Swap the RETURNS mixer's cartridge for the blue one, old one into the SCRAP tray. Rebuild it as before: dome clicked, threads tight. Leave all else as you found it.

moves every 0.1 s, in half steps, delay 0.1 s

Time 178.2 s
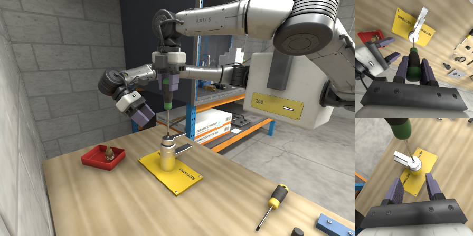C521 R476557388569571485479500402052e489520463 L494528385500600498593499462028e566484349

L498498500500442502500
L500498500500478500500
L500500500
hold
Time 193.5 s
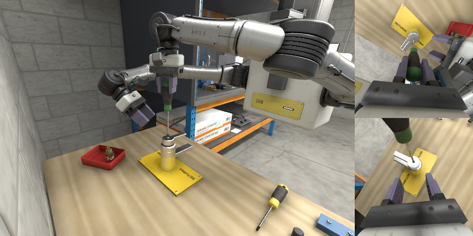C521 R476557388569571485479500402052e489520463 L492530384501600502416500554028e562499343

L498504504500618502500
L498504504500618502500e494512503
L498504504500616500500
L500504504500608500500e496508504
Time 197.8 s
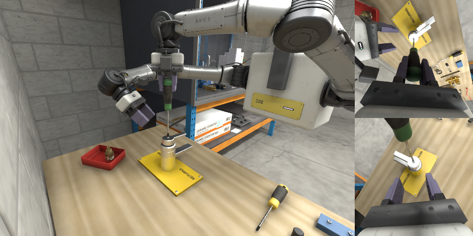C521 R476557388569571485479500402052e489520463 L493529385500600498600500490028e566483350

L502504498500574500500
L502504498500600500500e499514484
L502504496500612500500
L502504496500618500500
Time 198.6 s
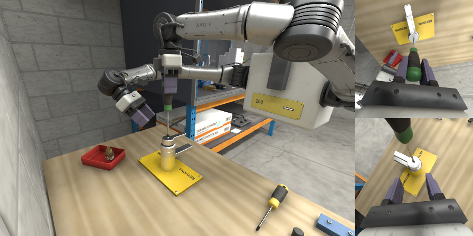C521 R476557388569571485479500402052e489520463 L494530384498600500508500400028e565490343

L498504496500618500500
L496504496500618502500
L496504498500618502500e494518496
L496504500500618502500
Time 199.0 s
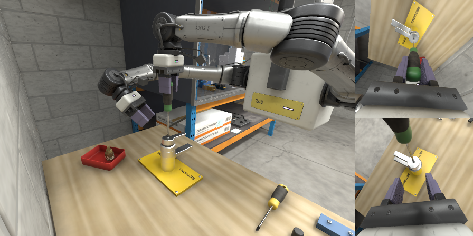C521 R476557388569571485479500402052e489520463 L494530384498600501431500428028e564494342

L496504500498618502500
L494504500500618502500e492516501
L494504501500618500500
L496504502500618502500
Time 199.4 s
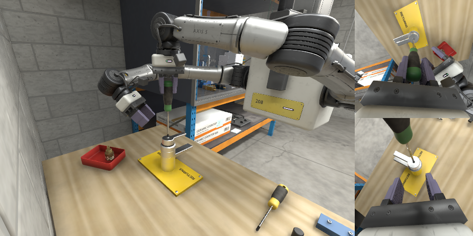C521 R476557388569571485479500402052e489520463 L493530383500600502400500504028e562497343

L496504504500618502500e494512503
L496504502502618502500
L498504504500616500500
L498504504500618500500e496510506
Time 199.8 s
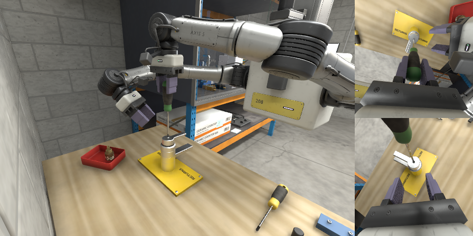C521 R476557388569571485479500402052e489520463 L492530384501600501436500577028e561500344

L498504506500616500500
L500504504502608500500
L502502504502596500500e498506500
L502496502502560500500
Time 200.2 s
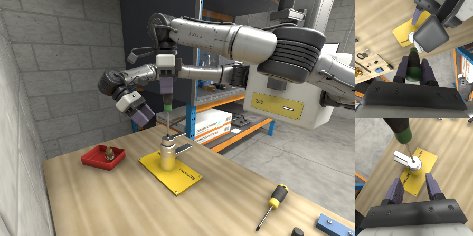C521 R476557388569571485479500402052e488520463 L492530385502600499511500599028e560501345

L500488500502518500500
L500488500502466500500
L498494498502426500500
L498498496500400500500e506488497
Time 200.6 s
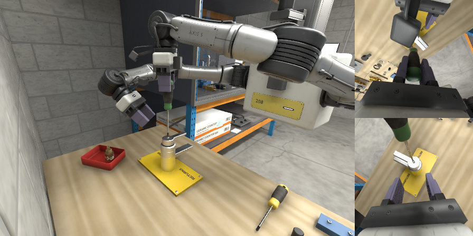C521 R476557388569571485479500402052e489520463 L492528385502600500511499599028e560501345

L500498496500388500500
L502498496500384500500
L502502496500384500500
L502500498500384500500e506488495
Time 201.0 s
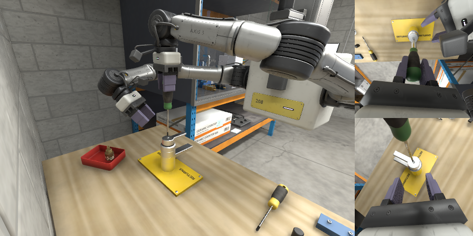C521 R476557388569571485479500402052e489520463 L492528384501600502436499577028e562499343

L502500498500384500500
L502498498500382500500e508482495
L504500498500382500500
L504498498500384500500
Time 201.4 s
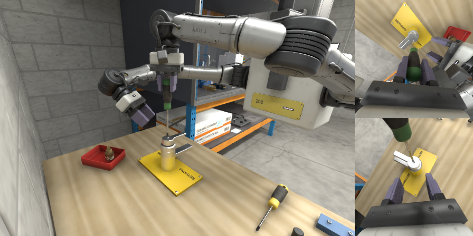C521 R476557388569571485479500402052e489520463 L493528384499600502401499514028e563497343

L504500500502384500500e506484499
L502500502500384500500
L502500502500384500500e508478505
L502498504500384500500
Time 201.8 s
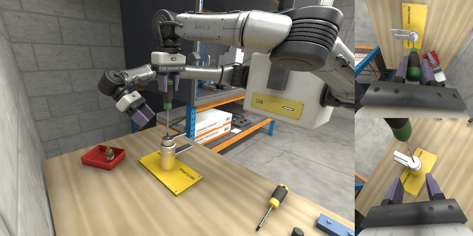C521 R476557388569571485479500402052e489520463 L493529384498600501431499428028e564492343

L502498502500382500500
L502500504500382500500e507480511
L502500504502384502500
L500498504502384502500
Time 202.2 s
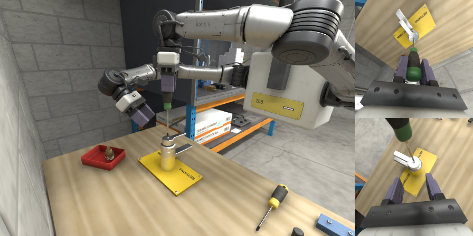C521 R476557388569571485479500402052e489520463 L494528385498600499509499400028e566488344

L500498502500382500500e505480516
L498500502500382500500
L498500502500384500500e502480518
L498500502502392500500
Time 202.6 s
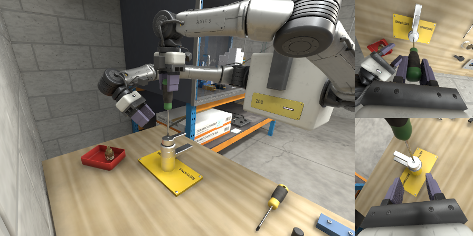C521 R476557388569571485479500402052e489520463 L494528385499600498580500440028e566485348

L498498502500406500500
L498500502500442500500
hold
hold
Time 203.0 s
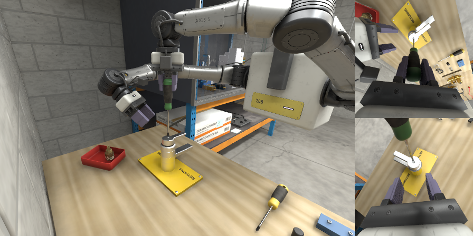C521 R476557388569571485479500402052e489520463 L493528385500600498600500491028e566483349

L500498500500500500500
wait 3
L498502498
L498504498
L498510498e502498502
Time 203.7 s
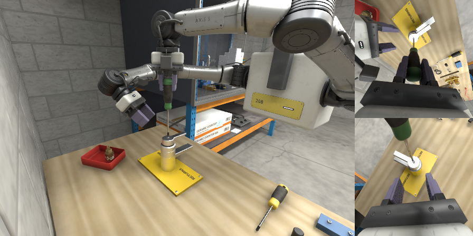C521 R476557388569571485479500402052e489520463 L493529385500600498600500492028e566483349

L500512498500506500500
L502508500500538500500
L502504498500574500500
L502504498500602500500e498516482
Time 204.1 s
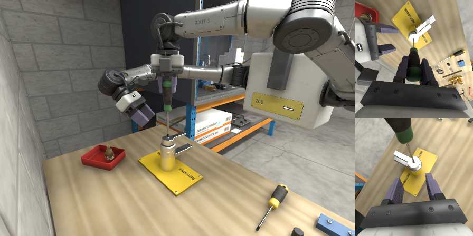C521 R476557388569571485479500402052e489520463 L493530385500600498597500474028e566485348

L502504496500612500500
L502504496500618500500
L502506496500618500500e498520482
L500506496498618500500
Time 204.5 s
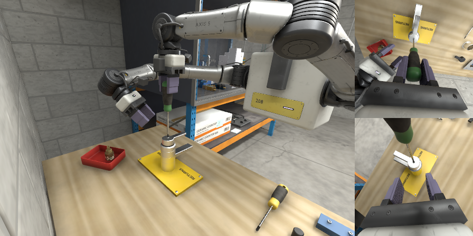C521 R476557388569571485479500402052e489520463 L494530385499600499548500413028e565488344

L500506494498618500500
L499506494500618502500e497520486
L499506494500618502500
L496506496498618502500
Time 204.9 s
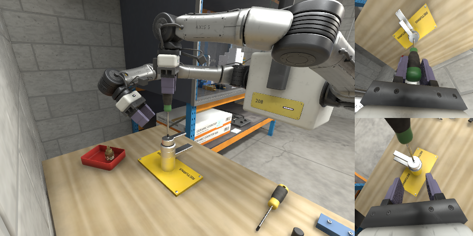C521 R476557388569571485479500402052e489520463 L494530384498600501467500406028e565492342

L496506498498618502500e492520495
L494508498498610502500
L496508498498602502500
L496508498500588502500e496514498
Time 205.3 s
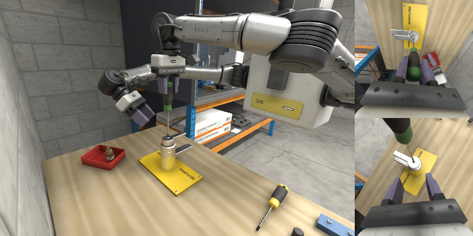C521 R476557388569571485479500402052e489520463 L493530383499600502409500459028e563496342

L496508500498580502500e500508500
L496508500498576502500e498508502
L496508502498576502500e498514500
L496508500500576502500e496512500
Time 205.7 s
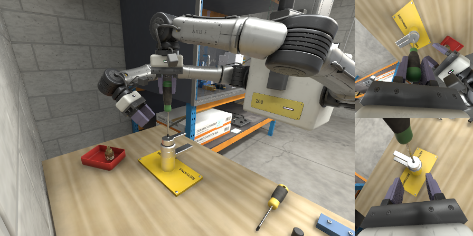C521 R476557388569571485479500402052e489520463 L493530383501600502401500513028e562498343

L498508500500572502500e496510500
L498508500500548504500
L498508502500524504500
hold
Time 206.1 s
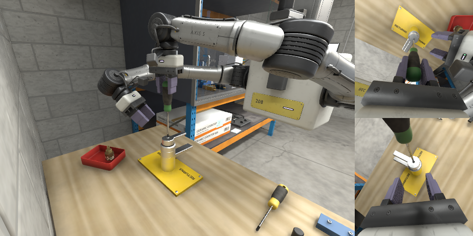C521 R476557388569571485479500402052e488520463 L492530383501600502413500549028e562499343

L500508502500506502500
L500508502500508502500
L500508502500524502500
L498508502500542502500
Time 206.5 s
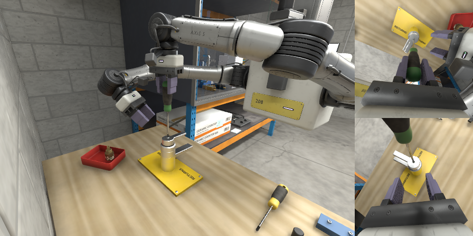C521 R476557388569571485479500402052e489520463 L492530383501600502414500551028e562499343

L498508502500552502500
L498508502500550502500
L500508502500534502500
hold
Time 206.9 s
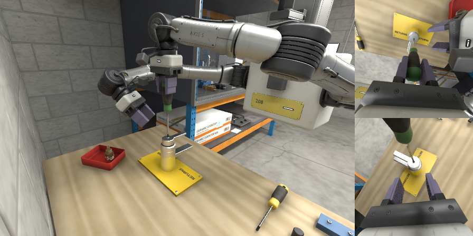C521 R476557388569571485479500402052e489520463 L492530384501600501433500574028e561500343

hold
R500500500500500500504 L500506502500500500500
R502496500500500498500 L500502502500494500500
R506468499497500488500 L500492502500492500500
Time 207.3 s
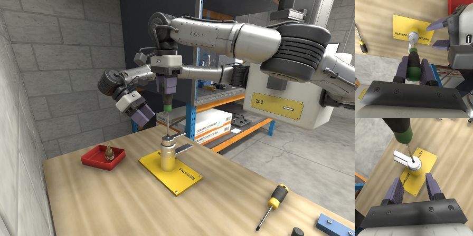C521 R476557388569571485479500402052e489520463 L492530384501600501434500575028e561500344

R510436497494500473500 L500482500502488502500e504484502
R515418493492500457500 L500480500502474500500e508482501
R521416492489500445500 L500488496500458500500
R527428492487500439500 L502494498500444500500
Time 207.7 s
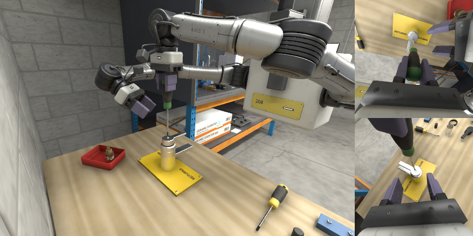C521 R478544387583553482479500402056e489520460 L492527384500600502423499564028e562497344

R529442494487500437500 L504496498500436500500
R531460493489500443500 L502494500500442500500
R533474493490500455500 L500494498500456500500
R539488493494500473500 L500496500500476500500
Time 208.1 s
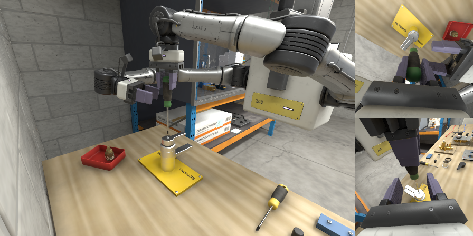C521 R484533385597513479479500402056e489528461 L492526384500600502404499528028e562496344

R543496492
R547502490 L500500500500498500500
R543504490 Le502494500
R527502494
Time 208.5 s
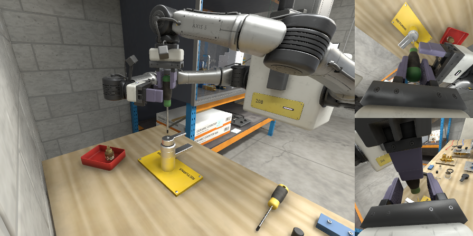C521 R493532384598505479479500402056e488529465 L492526383499600502402499521028e563496343

hold
hold
hold
R500500500500500498460
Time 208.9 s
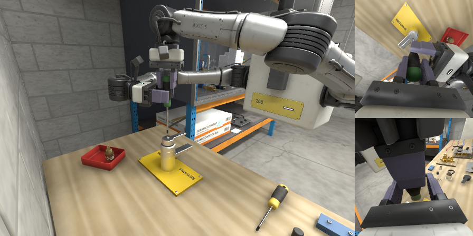C521 R496532383598505479479500402056e488529465 L492526383499600502402499521028e563496343

R500502500500500498460
R500502500500500500460
R500500500
hold
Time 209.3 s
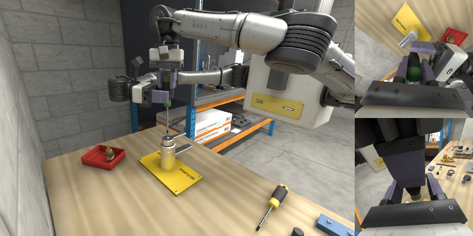C521 R496532383598505479479500402049e488529465 L492526383499600502402499521028e563496343

R500500500500500500460
R500500500500500500460
hold
hold
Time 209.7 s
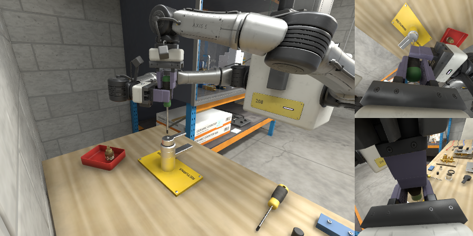C521 R496532383598505479479500402033e488529466 L492526383499600502402499521028e563496343

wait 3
L502500502500500500522
hold
hold
L500500502
hold
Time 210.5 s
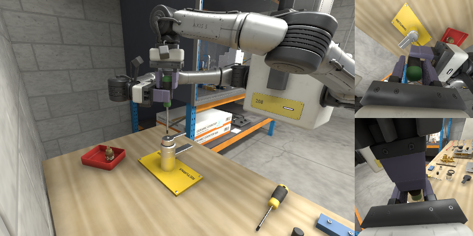C521 R496532383598505479479500402033e488529465 L493526383499600501402499521048e563495343

hold
hold
hold
L500474500
L500446500
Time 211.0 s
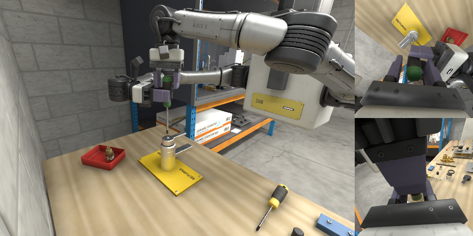C521 R496532383598505479479500402033e488529465 L493526383500600502402499521050e563495343

L500430500
L506436497
L538454477e527470466
R502502494 L574472456e549474414
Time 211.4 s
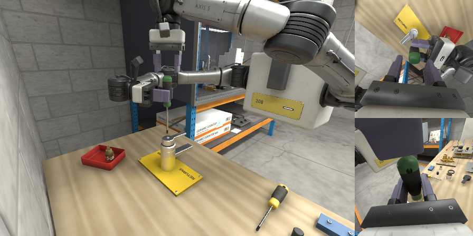C521 R495532383598505479479500402033e488529465 L495511382499600502402499521050e565488345

R513506467499500508500 L602488436e566484383
R523516440501500518500 L614496431e576494378
R529530418501498538500 L618500430e584500385
R532544408499498554500 L618502430e597490398
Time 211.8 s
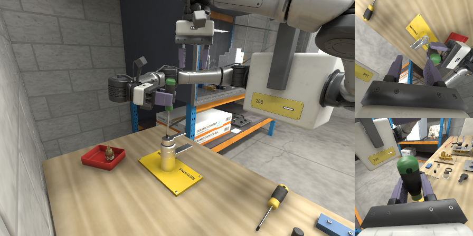C521 R499536373596518480480498402033e489527456 L518510369499600501402498521050e581486320

R529550414501496564500 L620504430e608484409
R524556428500494566500 L620504430e611492417
R517562439502494566500e523452444 L618506432e607508423
R513566445502492566500 L612506435e604516432
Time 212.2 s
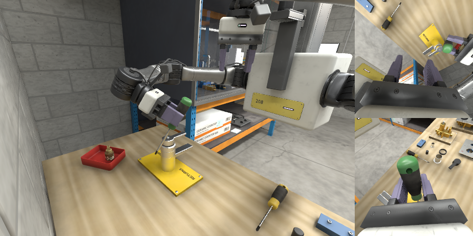C521 R504546358582555483486491401033e492520445 L539510356499600501402498521050e598484307

R510568451503490564500 L593504446e589516447
R508574454505490565500 L570504460e567516463
R505580458507488565500 L538504479e538510481
R503588460509488565500
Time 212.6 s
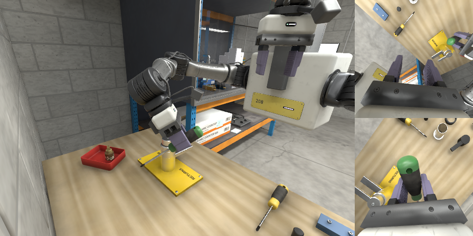C521 R506563347543590491500491400033e499511431 L557511346499600502402499521050e618488294

R503600462509488563500 L502500498
R503612466507488557500
R506620472507490541500
R506618478506494527500
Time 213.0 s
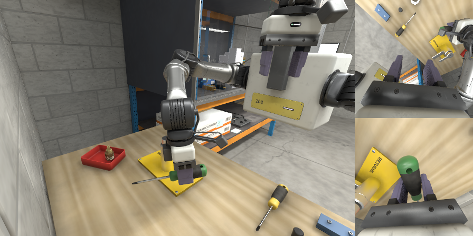C521 R507586339506600499511498401033e508514417 L557511345499600501402499521050e618488294

R503602486
R503580492
R500554498
R502532498
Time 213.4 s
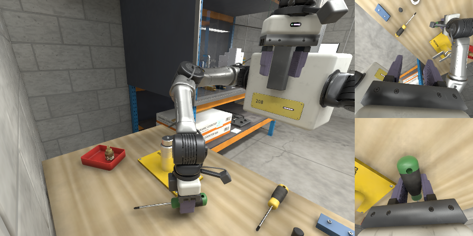C521 R508603337501600501512500401033e511524412 L557511345499600501402499521050e618488294

R500520498
R500518500
hold
hold
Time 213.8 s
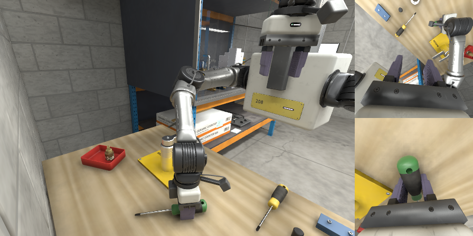C521 R508607337501600500512500401033e511527411 L557511345499600501402499521050e618488294

hold
R500500500500500502522
hold
hold
hold
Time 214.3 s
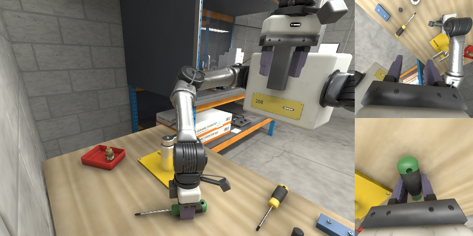C521 R508607337500600500512500401033e511527411 L557511345499600501402499521050e618488294

hold
hold
hold
hold
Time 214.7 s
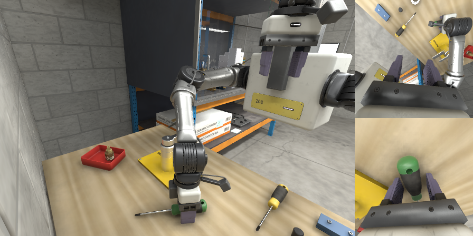C521 R508607337500600500512500401055e511527411 L557511345499600502402499521050e618488294

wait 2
R500472500
R500442500
R498418500
R498412500
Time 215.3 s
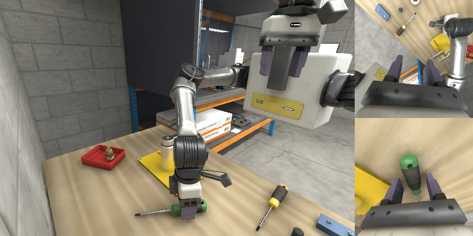C521 R508599337500600500512500401055e510520413 L557511345499600502402499521050e618488294

R500408500e499442508
R500412500e503440510
R500424500e503452508
R500442500
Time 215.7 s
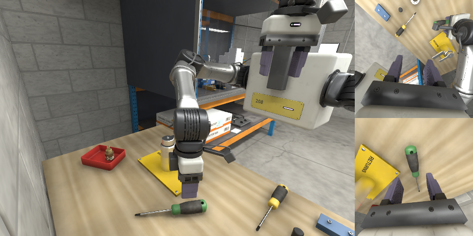C521 R508580337500600500512500401055e510508415 L557511345499600501402499521050e618488294

R500468500
R500488500
R500500500
hold
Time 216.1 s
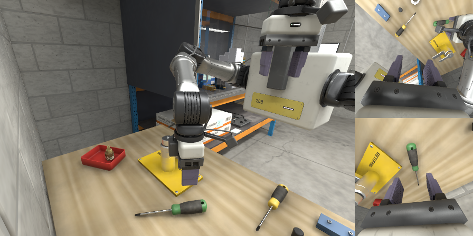C521 R508574337500600500512500401055e511506416 L557511345499600501402499521050e618488294

hold
hold
hold
hold
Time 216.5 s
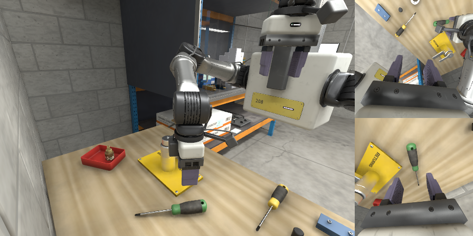C521 R508574337500600500512500401055e511506416 L557511345499600501402499521050e618488294

hold
hold
hold
hold
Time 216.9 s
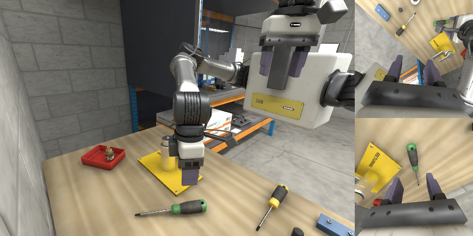C521 R508574337500600500512500401055e511506416 L557511345499600501402499521050e618488294

done
